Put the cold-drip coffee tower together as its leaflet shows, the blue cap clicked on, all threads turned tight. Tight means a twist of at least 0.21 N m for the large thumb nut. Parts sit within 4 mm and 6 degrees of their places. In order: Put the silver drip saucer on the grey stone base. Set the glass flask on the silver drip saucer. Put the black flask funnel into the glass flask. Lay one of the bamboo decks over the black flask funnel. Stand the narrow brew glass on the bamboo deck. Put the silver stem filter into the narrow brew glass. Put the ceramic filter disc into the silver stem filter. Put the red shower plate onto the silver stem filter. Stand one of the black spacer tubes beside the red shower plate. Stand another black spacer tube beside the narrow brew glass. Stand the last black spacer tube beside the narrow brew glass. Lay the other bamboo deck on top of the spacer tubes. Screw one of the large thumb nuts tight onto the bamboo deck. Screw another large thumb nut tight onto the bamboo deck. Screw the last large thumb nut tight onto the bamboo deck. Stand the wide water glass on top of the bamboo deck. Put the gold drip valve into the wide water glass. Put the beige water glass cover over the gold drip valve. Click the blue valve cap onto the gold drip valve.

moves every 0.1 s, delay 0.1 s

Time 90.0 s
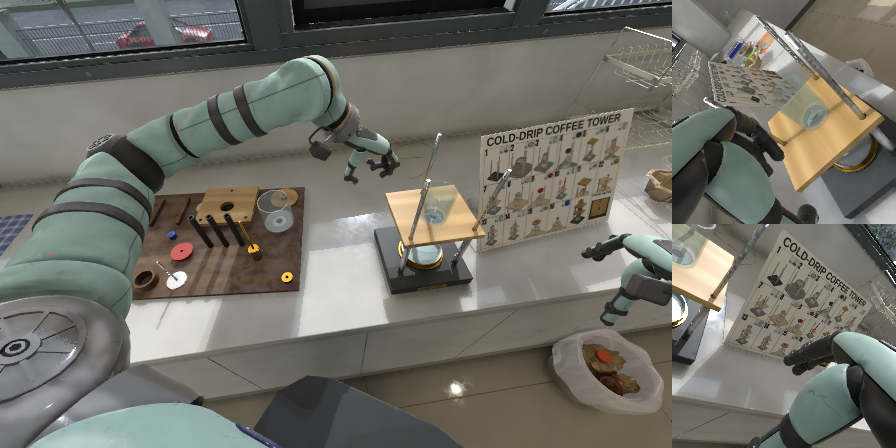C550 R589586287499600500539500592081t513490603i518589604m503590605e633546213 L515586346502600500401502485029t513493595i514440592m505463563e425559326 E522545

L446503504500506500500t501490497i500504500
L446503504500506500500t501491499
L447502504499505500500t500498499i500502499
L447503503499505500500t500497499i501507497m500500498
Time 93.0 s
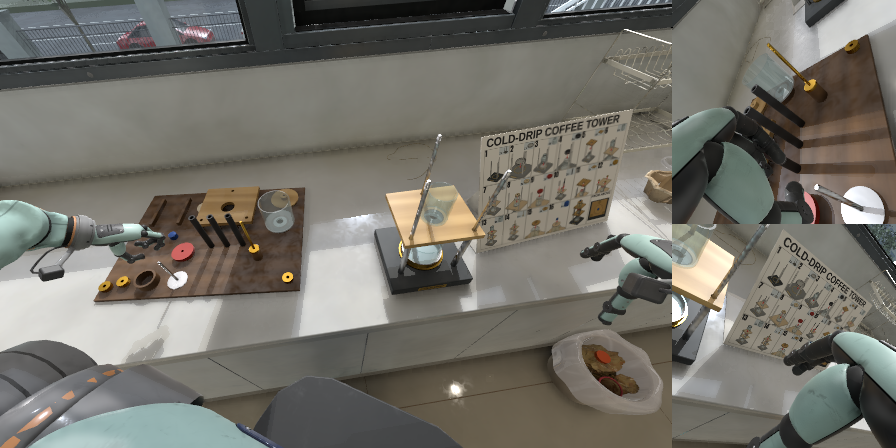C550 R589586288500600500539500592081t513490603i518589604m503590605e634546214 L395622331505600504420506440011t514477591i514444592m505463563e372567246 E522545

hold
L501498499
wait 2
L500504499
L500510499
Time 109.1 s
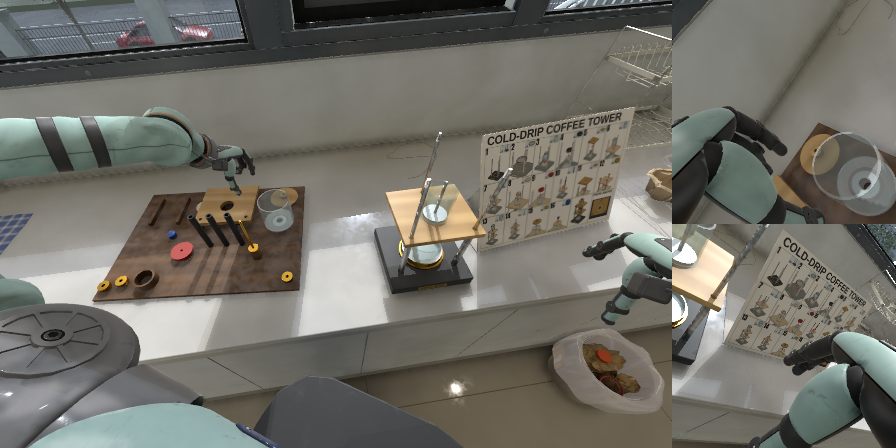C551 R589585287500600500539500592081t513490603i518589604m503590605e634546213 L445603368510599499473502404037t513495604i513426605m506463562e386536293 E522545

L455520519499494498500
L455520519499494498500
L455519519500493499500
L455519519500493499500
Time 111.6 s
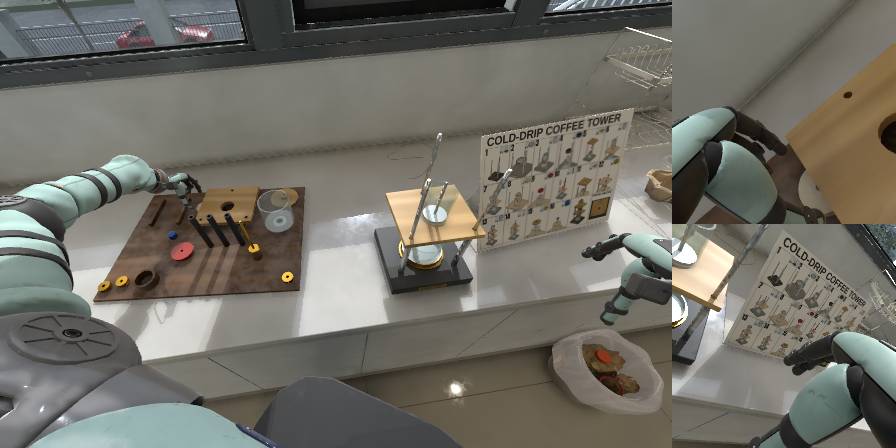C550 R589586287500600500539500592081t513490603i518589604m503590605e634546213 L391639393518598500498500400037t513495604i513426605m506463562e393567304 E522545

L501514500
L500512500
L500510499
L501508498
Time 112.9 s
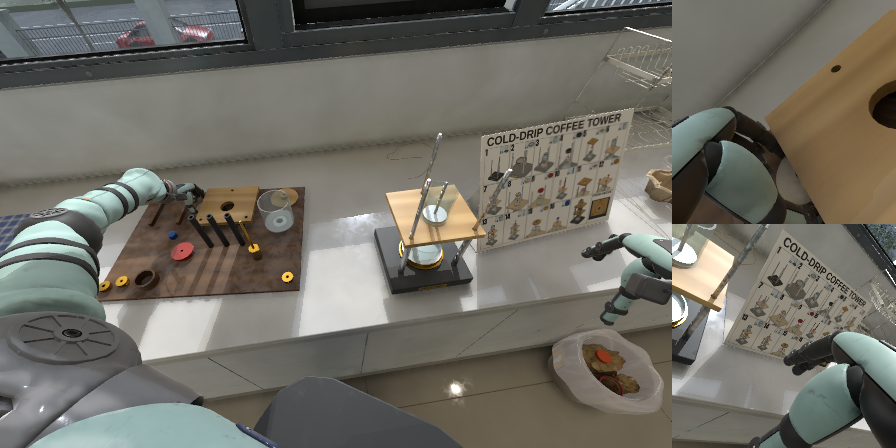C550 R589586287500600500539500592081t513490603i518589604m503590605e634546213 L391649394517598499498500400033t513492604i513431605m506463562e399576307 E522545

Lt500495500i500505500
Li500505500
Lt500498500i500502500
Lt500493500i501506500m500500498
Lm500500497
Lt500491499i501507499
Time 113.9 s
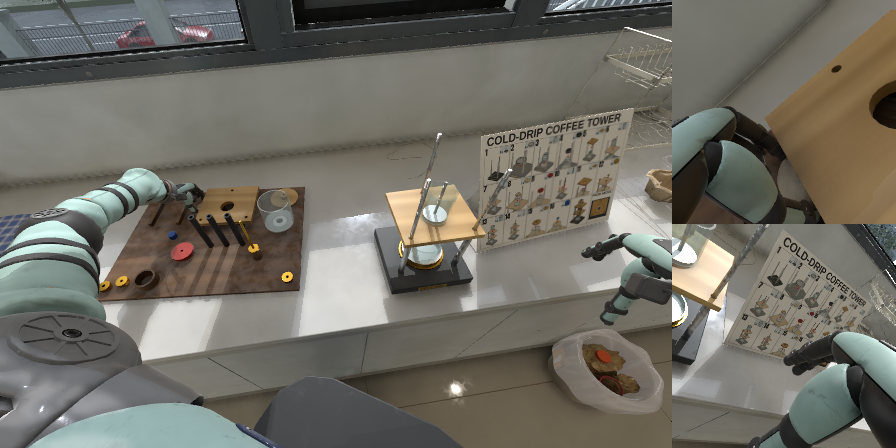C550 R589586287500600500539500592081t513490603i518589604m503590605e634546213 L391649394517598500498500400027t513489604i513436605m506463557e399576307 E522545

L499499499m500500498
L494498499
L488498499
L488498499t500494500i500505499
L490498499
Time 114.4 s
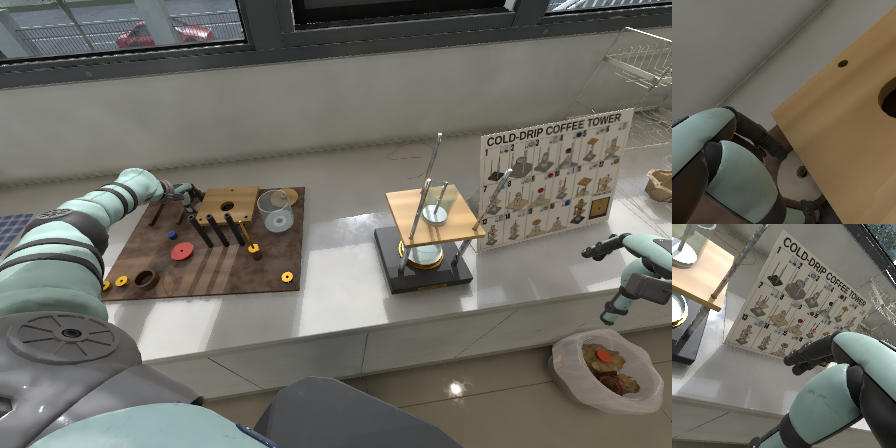C550 R589586287500600500539500592081t513490603i518589604m503590605e634546213 L389649394518598500498500400027t513489604i513436605m506463555e401578307 E522545

Lt500493500i501507499
L499498498t500494500i501506500
Lt500493499i501507499
Lt500492499i501508499
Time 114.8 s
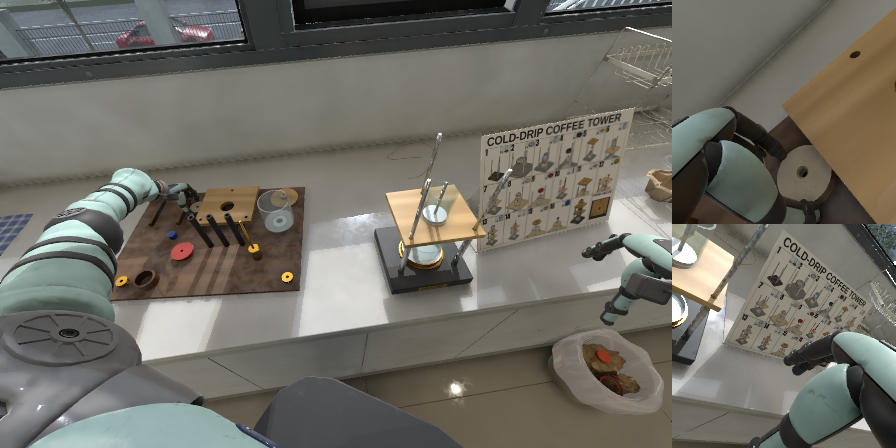C550 R589586287500600500539500592081t513490603i518589604m503590605e634546213 L386649394518598500498500400027t513489605i513436605m506463555e404579309 E522545

Lt500494499i501506499
L501498499t500498500i500502500
Lt500501500i500499500
Lt500501500i500498500
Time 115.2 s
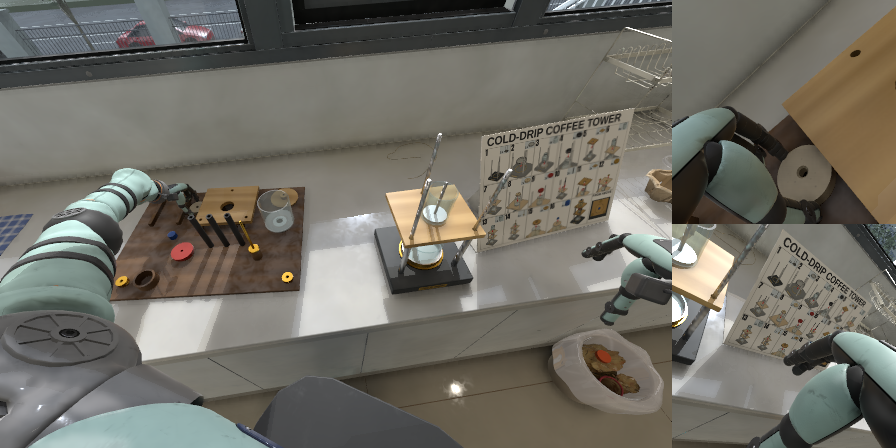C550 R589586287500600500539500592081t513490603i518589604m503590605e634546213 L386649394517598500498500400028t513490604i513435605m506463555e404579309 E522545

Lt500502500i500498500
Lt500503500i500497500
Lt500506500i500493500m500500501
Lt500507500m500500504
Lt500507500m500500505
Lt500502500m500500505
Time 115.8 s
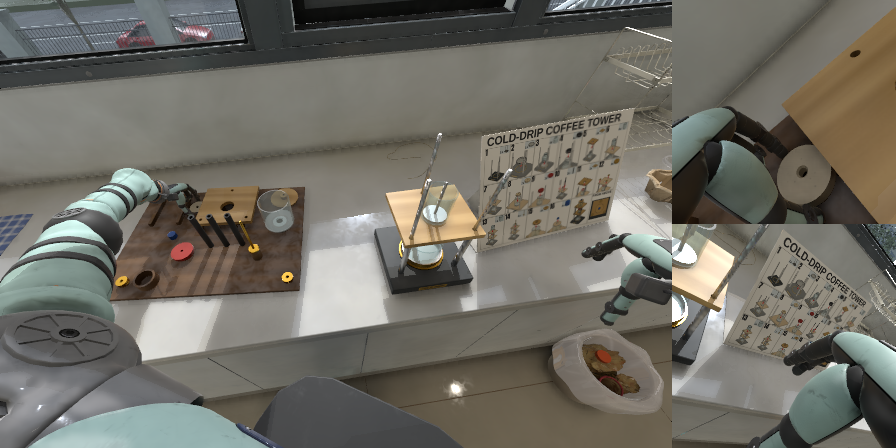C550 R589586287500600500539500592081t513490603i518589604m503590605e634546213 L386649394517598500498500400037t513495604i513428605m506463556e404579309 E522545

Lm500500504
Lt500497500
hold
hold
L500490499
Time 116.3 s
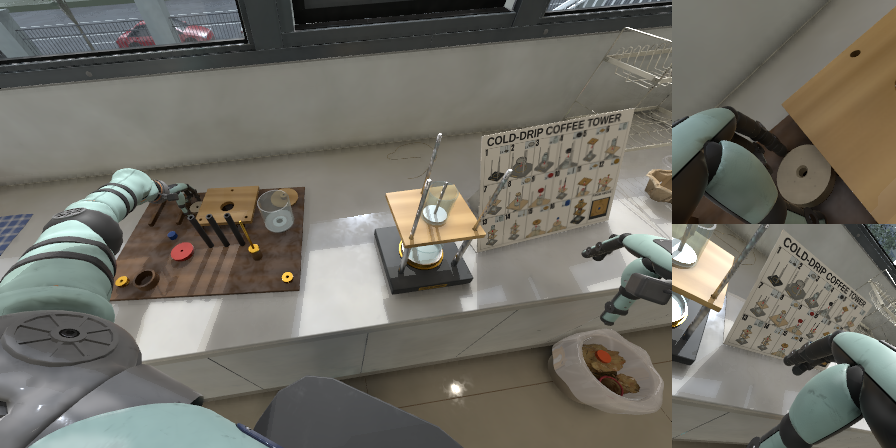C550 R589586287500600500539500592081t513490603i518589604m503590605e634546213 L386649394517598500498500400039t513496604i513427605m506463562e404579309 E522545

L501483499
L501482498
L500484497
L500489498
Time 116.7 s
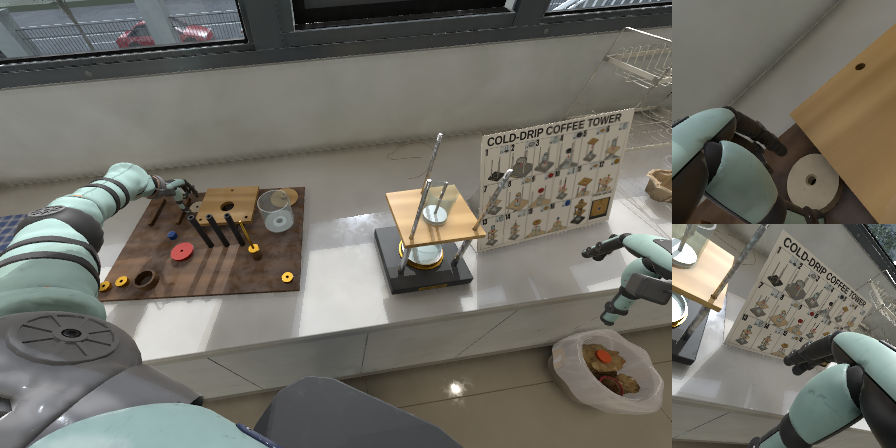C551 R589586287500600500539500592081t513490603i518589604m503590605e634546213 L386644394517599500498500400038t513495604i513427605m506463562e399575307 E522545

hold
hold
hold
Li500499500m500500501
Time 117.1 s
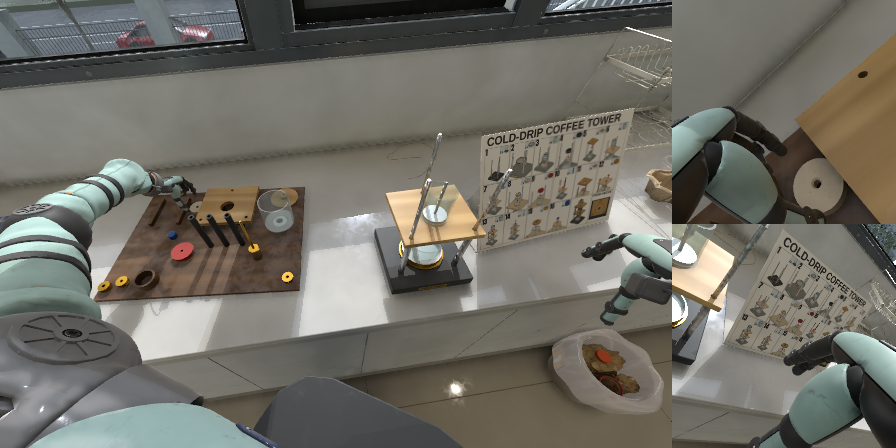C550 R589586287500600500539500592081t513490603i518589604m503590605e634546213 L386642394517598500498500400038t513495604i513427605m506463562e397573306 E522545

Lt500503500i502495500m499499510
Lt500509500i504491500m498488529
Lt500513499i505487499m499463540
Lt500512498i505491499m500451532
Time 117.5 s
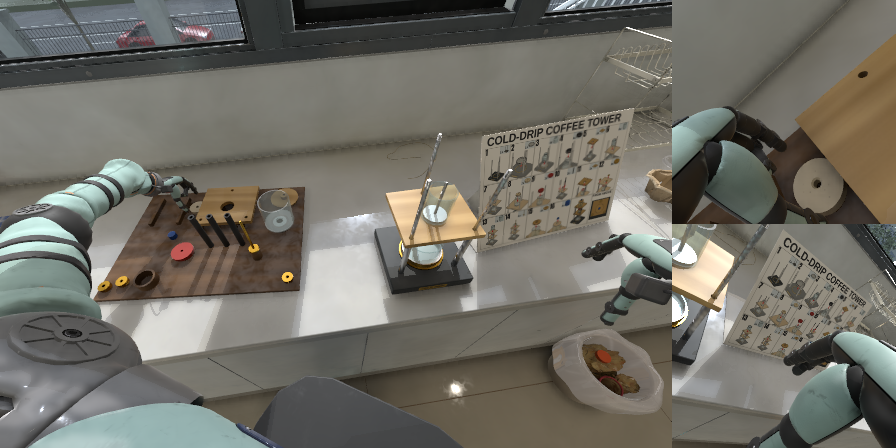C550 R589586287500600500539500592081t513490603i518589604m503590605e634546213 L386642394517598500498500400048t513500605i515420605m504460581e397573306 E522545

Lt500508499i504495500m501462515
Li503497499m502477502
Lm501490500
hold
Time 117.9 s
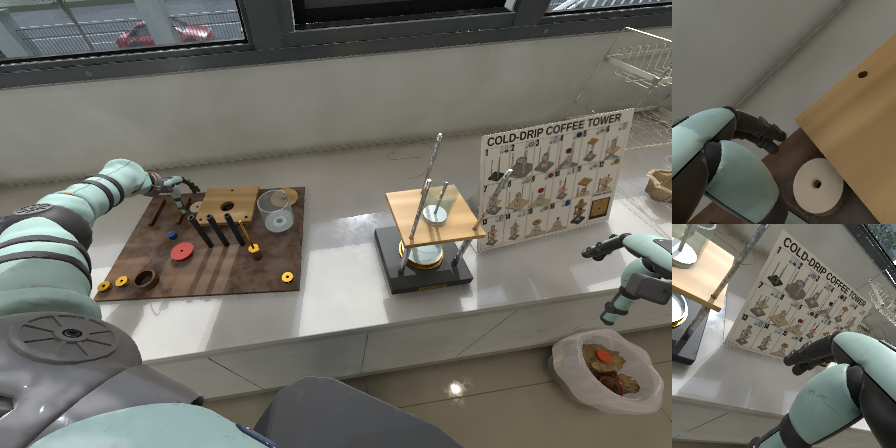C550 R589586287500600500539500592081t513490603i518589604m503590605e634546213 L386642394517598500498500400081t513511603i520412605m505414605e397573306 E522545

Lm500498500
Li500499500
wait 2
L504492499500496505500t500496501i500503501m500501500
L507487499499492510500t500491501i500509501m500506499
L508487497499491511500t500491501m500511500
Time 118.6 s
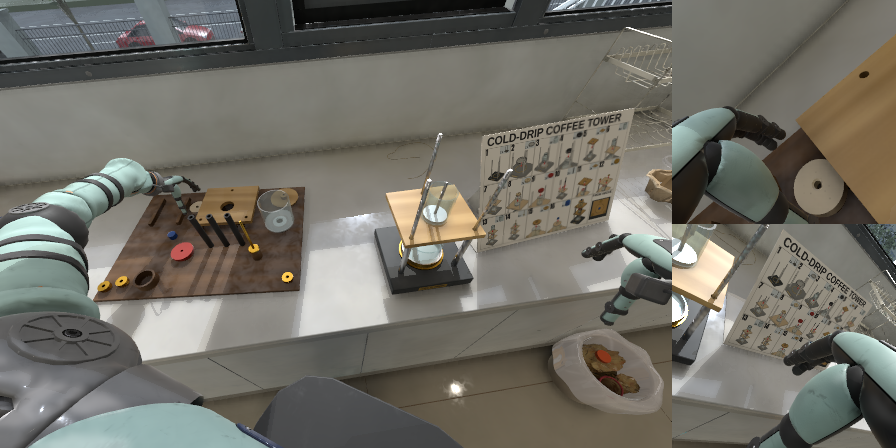C551 R589586287500600500539500592081t513490603i518589604m503590605e634546213 L386641394514599500501500400081t513510603i520411604m505411606e396570305 E522545

L507488497500492510500t500493501i500507501m500512500
L504492498500496506500t500494500i500506500m500505500
Lt500499500i500501500m500499500
Lt500491501i499505501m500503500
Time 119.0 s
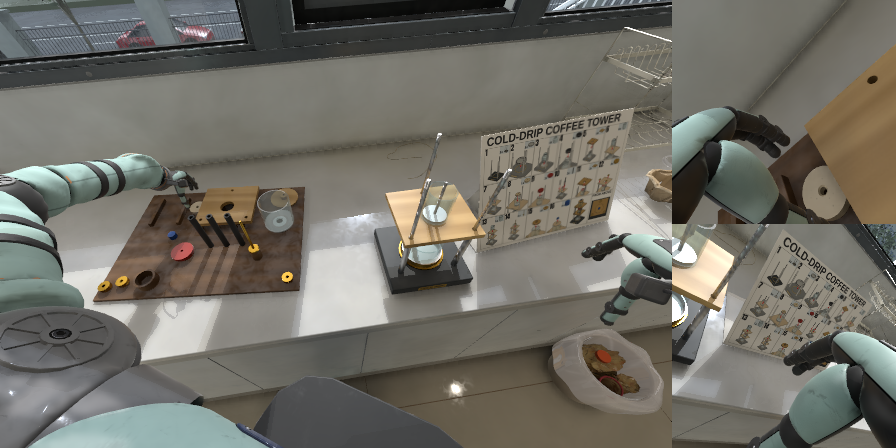C550 R589586287500600500539500592081t513490603i518589604m503590605e634546213 L388637394500600501511501401066t513500605i520421605m505422605e393559305 E522545

Lt500498500i500502500m500503500
L501499499t500491500i500505500m500505500
L501504499t501481498i499510499m500509499
L501509499t500502500i500499500m500499500
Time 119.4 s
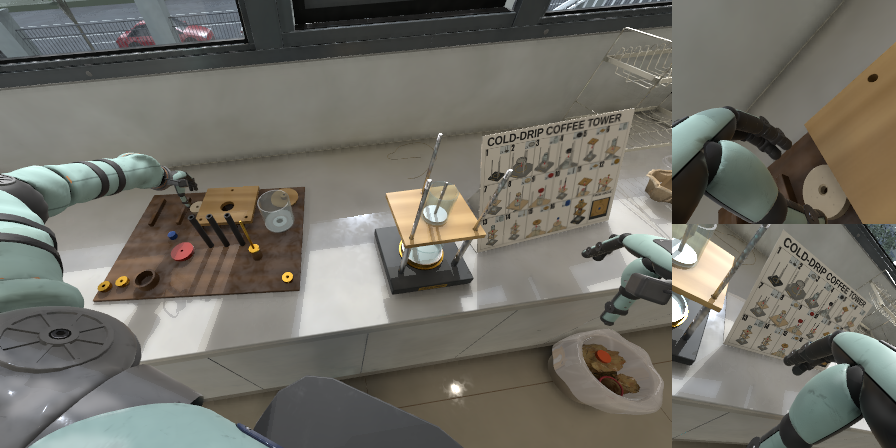C550 R589586287500600500539500592081t513490603i518589604m503590605e634546213 L388637394500600500511500401057t513495605i520425606m505425605e394559305 E522545

L500513499m500498500
L500515499t499512500
L500514499
L500512499
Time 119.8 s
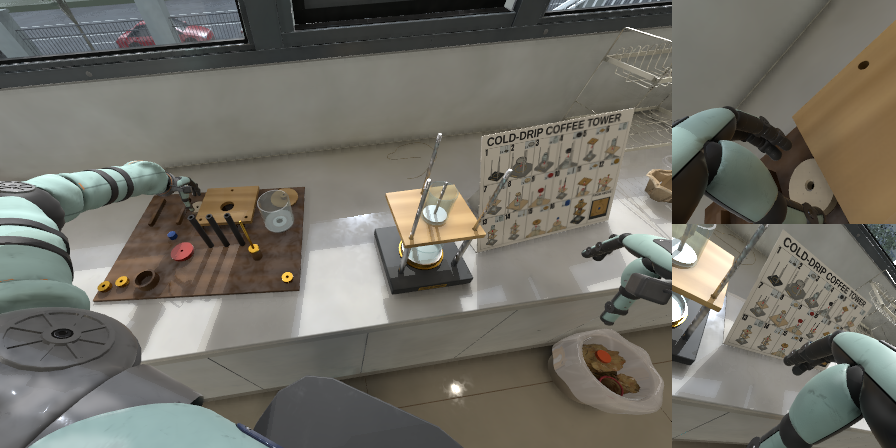C550 R589586287500600500539500592081t513490603i518589604m503590605e634546213 L388644394500600500511500401057t513495605i520425606m505425605e395564306 E522545

L500509499
L500507499
L500503499
hold
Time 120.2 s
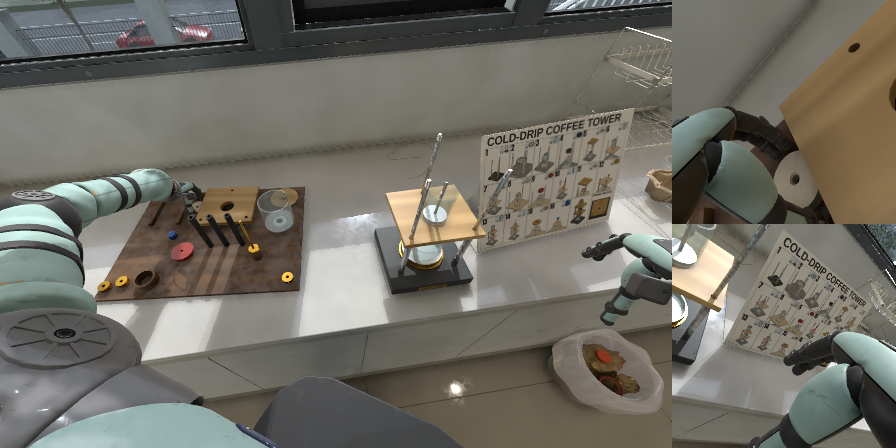C550 R589586287500600500539500592081t513490603i518589604m503590605e634546213 L388649394500600500511500401060t513497605i520425606m505425605e397568307 E522545

hold
L501499499499500500500t500495500i500504500m500505501
hold
Lm500505500
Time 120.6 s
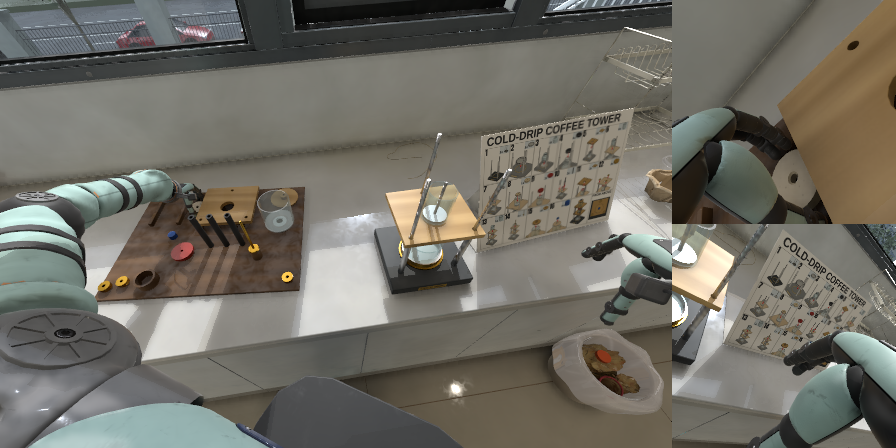C550 R589586287500600500539500592081t513490603i518589604m503590605e634546213 L388649394500600500511500401059t513496605i520425606m505425605e397569308 E522545

Lt500496500i500504500m500505500
Lt500496500i500504500m500505500
Lt500496500i500504500m500505500
Lt500496500i500504500m500505500
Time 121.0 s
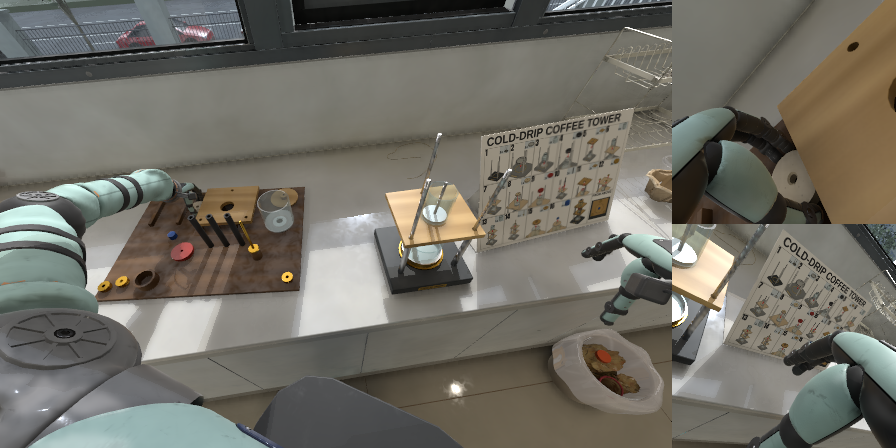C550 R589586287500600500539500592081t513490603i518589604m503590605e634546213 L388649394500600500511500401048t513490605i520431606m505429605e397569308 E522545

Lt500496500i500505500m500505500
Lt500501500m500505500
Lt500497500i500501500m500501500
Lt501489498i500504499m500504499
Lt501481497i499507499m500506499
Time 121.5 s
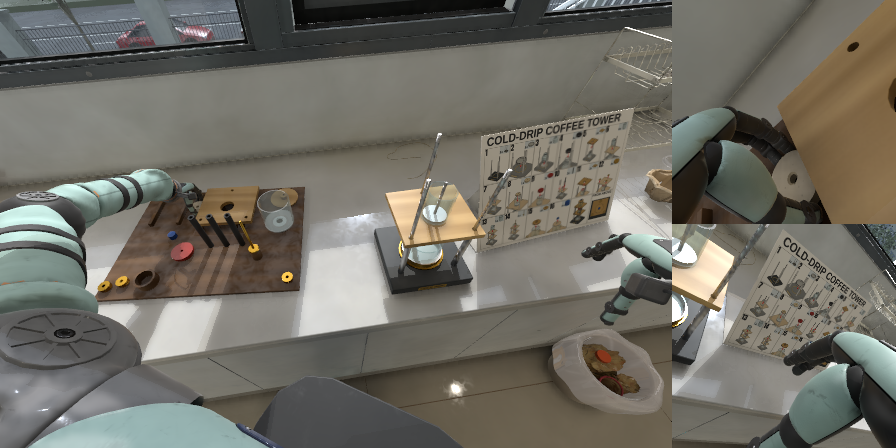C550 R589586287500600500539500592081t513490603i518589604m503590605e634546213 L388649394500600500511500401045t513490605i520433606m505433605e397569308 E522545

Lt501480496i499509498m500508498
Lt501481497i499511499m500511498
hold
hold
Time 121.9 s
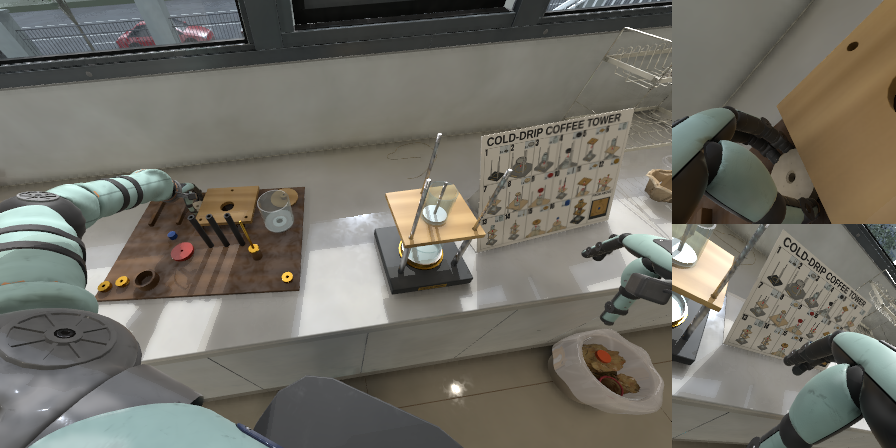C550 R589586287500600500539500592081t513490603i518589604m503590605e634546213 L388649394500600500511500401041t513487604i520433605m505433605e397569308 E522545

L497497498t501481496
L495494498
L496486499
L499478498
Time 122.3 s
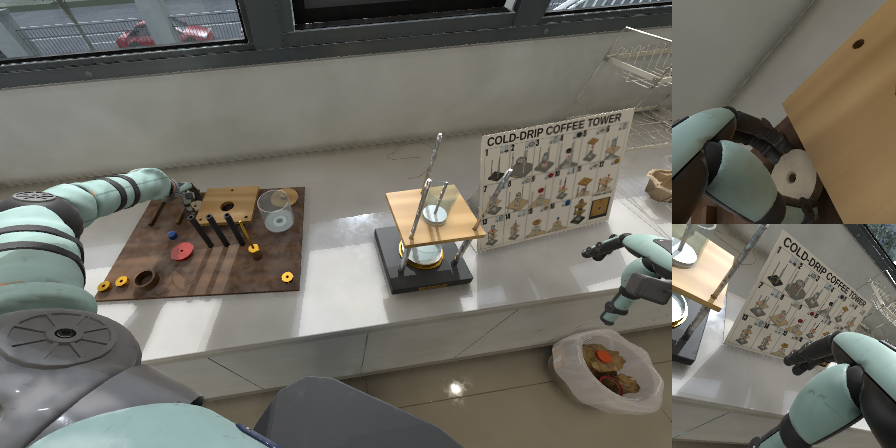C551 R589586287500600500539500592081t513490603i518589604m503590605e634546213 L387648394500600499511499401041t513487605i520434605m505433605e397568307 E522545

L503473497
L508470495500501500500
L520470491500503500500
L533471485500505500500
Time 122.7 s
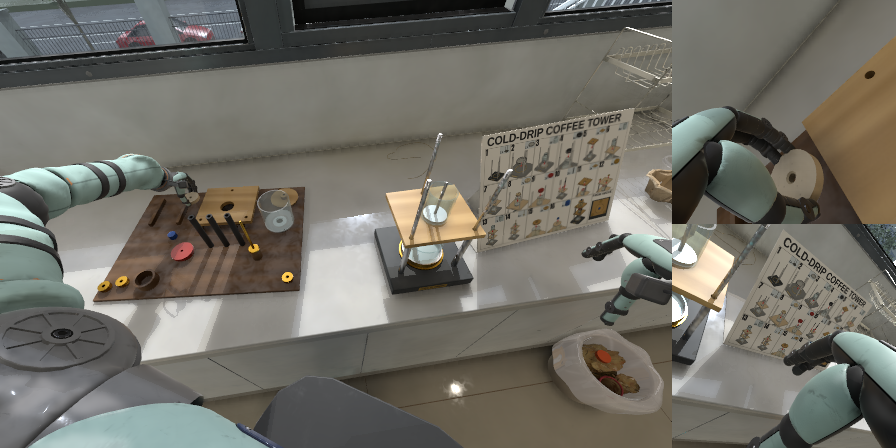C551 R589586287500600500539500592081t513490603i518589604m503590605e634546213 L388638393500600500511500401041t513487604i520434605m505433605e393559305 E522545

L540472481500506500500
L544474479500507499500
L545476479499507499500
L545476479499507499500
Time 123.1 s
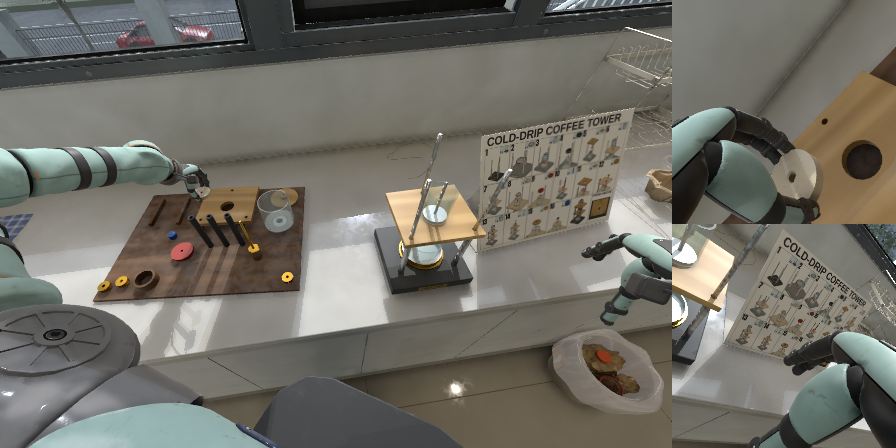C550 R589586287500600500539500592081t513490603i518589604m503590605e634546213 L406625385500600500501500400041t513487604i520434606m505433605e389546300 E522545

L545477479499507499500
L545477480499507499500
L545476480500507499500
L545476479500507500500
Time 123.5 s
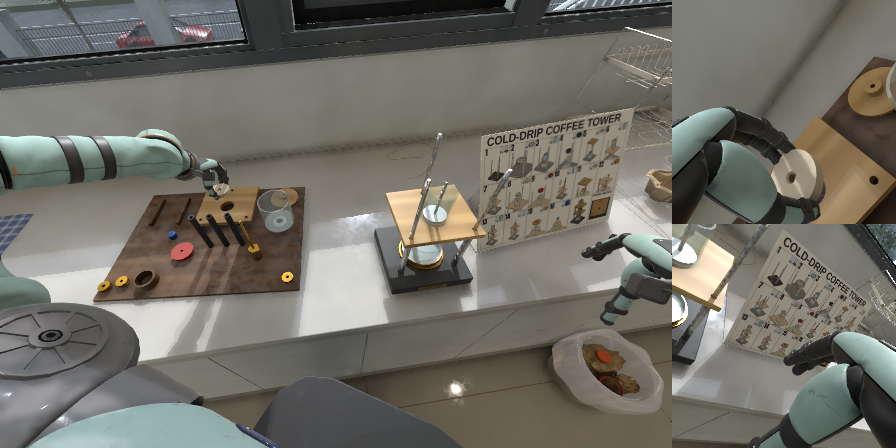C550 R589586287500600500539500592081t513490603i518589604m503590605e634546213 L426616376500600500491500400041t513487604i520434606m505433605e387540296 E522545

L545476479499507500500
L545477479499507499500
L545477480499508499500e506495507
L544476480500508500500e508497510
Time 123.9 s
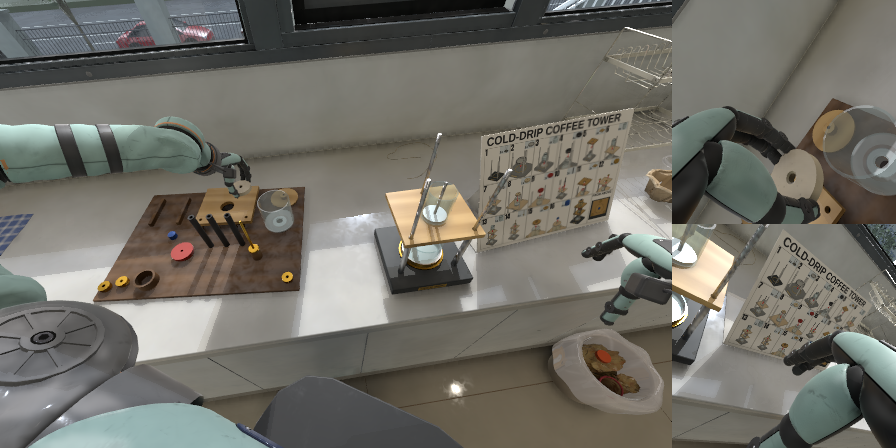C550 R589586287500600500539500592081t513490603i518589604m503590605e634546213 L445606367500600500481500402041t513487604i520434606m505433605e388537296 E522545

L544476480500507500500
L544477480499507499500
L544478480499507499500
L544478481500507500500
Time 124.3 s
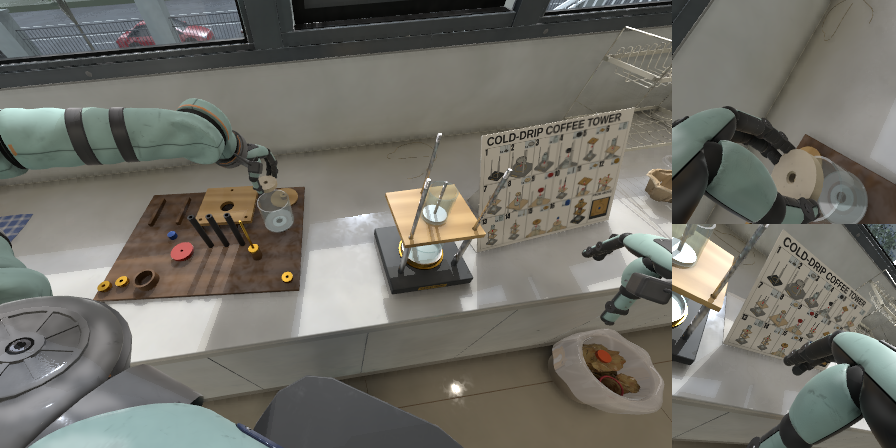C550 R589586287500600500539500592081t513490603i518589604m503590605e634546213 L464596358500600500470500405041t513487604i520434606m505433605e391537301 E522545

L545479482500507500500t502480496
L547481483500507500500
L548483485500507500500
L549485487500507500500
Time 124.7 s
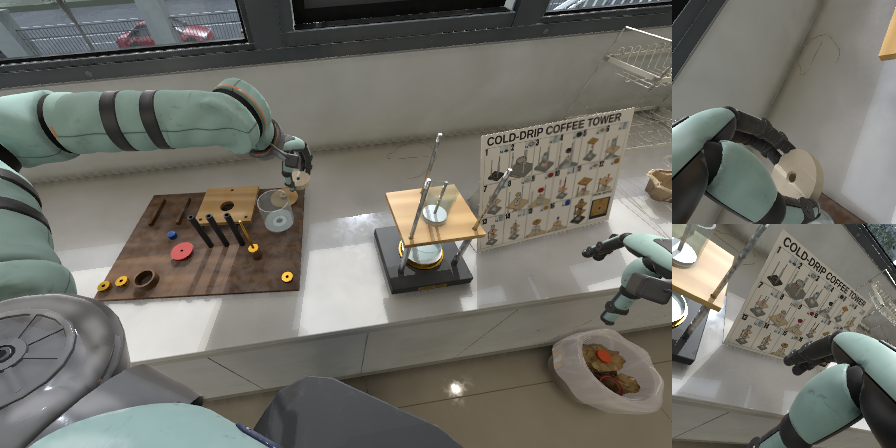C551 R589586287500600500539500592081t513490603i518589604m503590605e634546213 L485588351500600500460500408041t513487604i520434606m505433605e400539311 E522545

L549487488500508499500
L549488489500508499500e542501524
L550490491500507500500e544498522
L551493493500507500500
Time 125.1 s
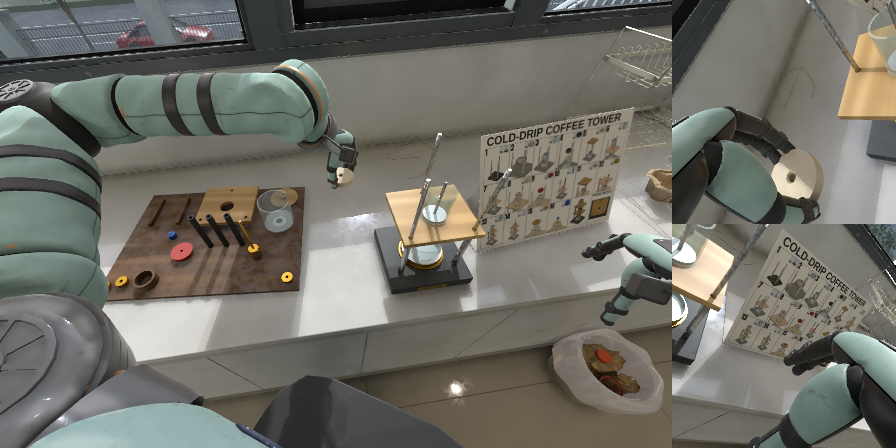C550 R589586287500600500539500592081t513490603i518589604m503590605e633546213 L507583346500600500450500414041t513487604i520434606m505433605e417540322 E522545

L551495495500507499500
L551496496500508499500
L551497496501508499500
L550497497501507499500
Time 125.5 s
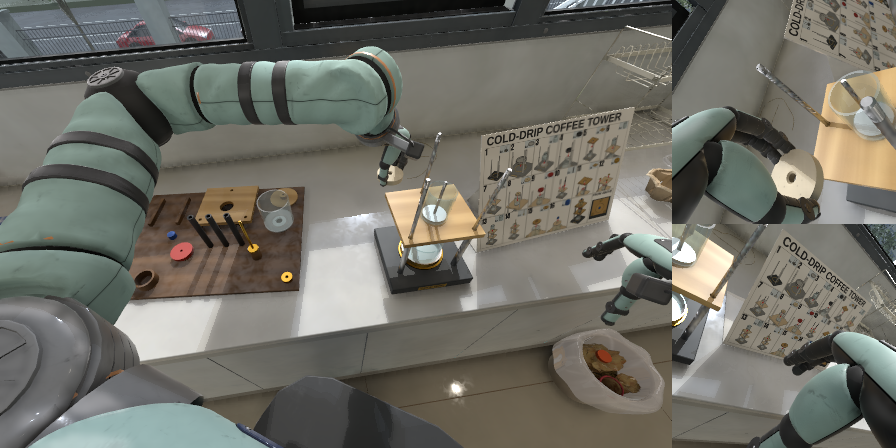C551 R589586287500600500539500592081t513490603i518589604m503590605e633546213 L530581343499600499440499420041t513487604i520434606m505433605e438540329 E522545

L547498498501507499500
L543498498501506498500
L532498498500504498500
L520498499500503499500
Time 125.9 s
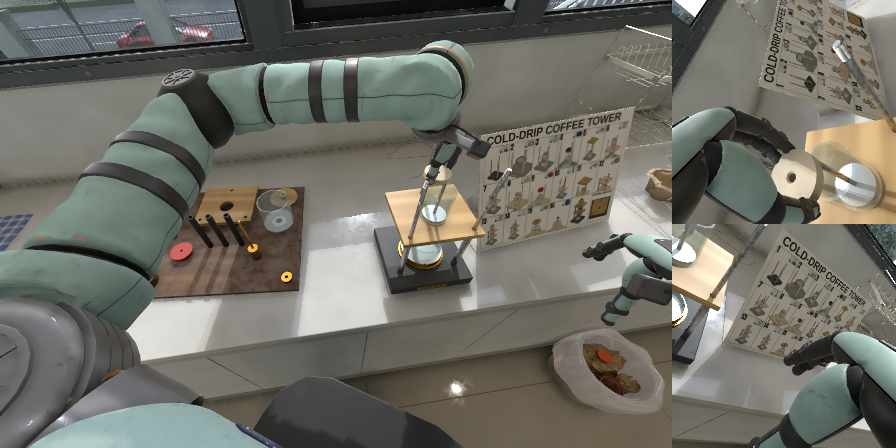C551 R588586287500600500539500592081t513490603i518589604m503590605e633545213 L550581342500600499433499426041t513487604i520434606m505433605e458542330 E522545

L508498500
hold
L498499500501500499500
hold
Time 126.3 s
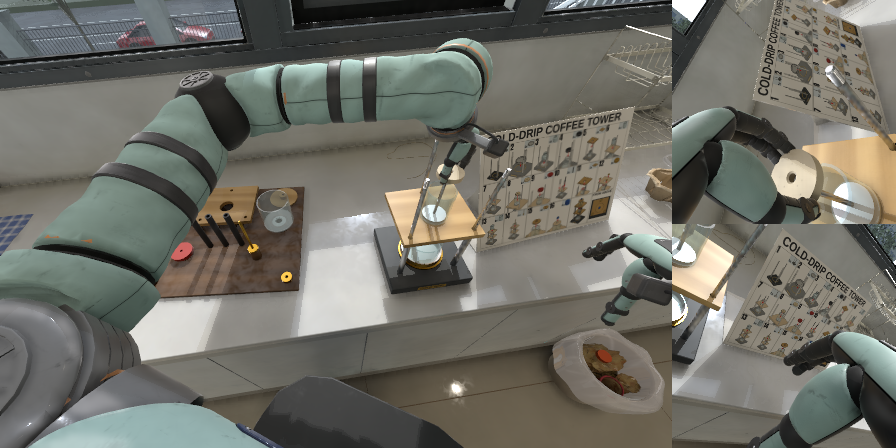C551 R588586287500600500539500592081t513490603i518589604m503590605e633545213 L554580342500600500431500427041t513487604i520434606m505433605e463543329 E522545

hold
L499498499
hold
L498498499
L496499499
hold
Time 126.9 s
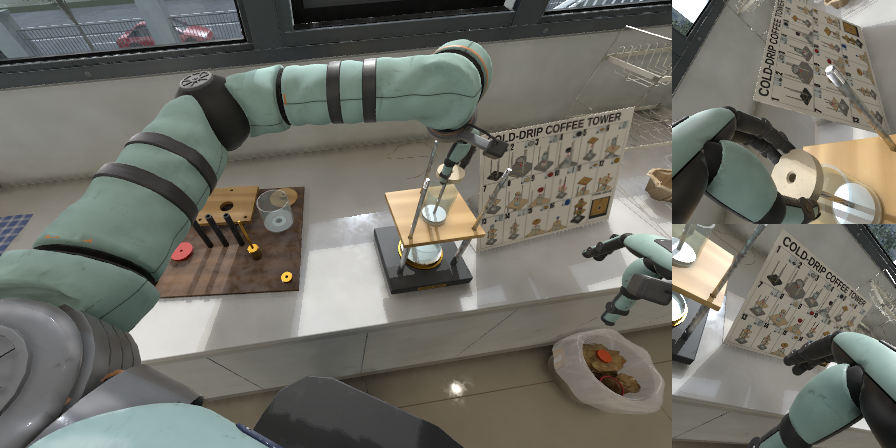C551 R589586287500600500539500592081t513490603i518589604m503590605e633545213 L554580342500600500431500427041t513487604i520434606m505433605e463543329 E522545

L498498499
hold
hold
L498503499
